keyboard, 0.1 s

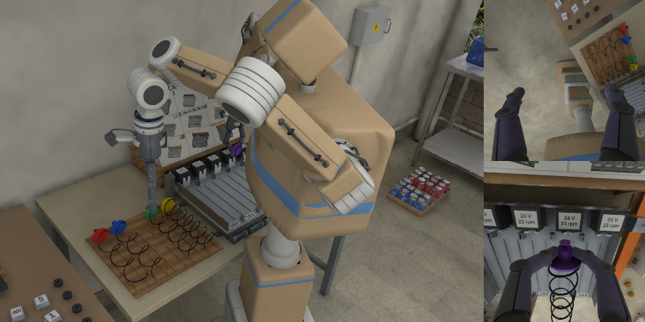R 56 968 1564, 3 100 -3, 73 0 68, 16, tips 0 -16 145, 0 17 146. L -147 610 797, 0 100 0, -23 0 97, 126, tips 0 75 146, 0 -74 147. Base. Camera 1105, 5 55 83, 100 -9 0

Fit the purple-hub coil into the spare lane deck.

R> d1 f8 w1 x14
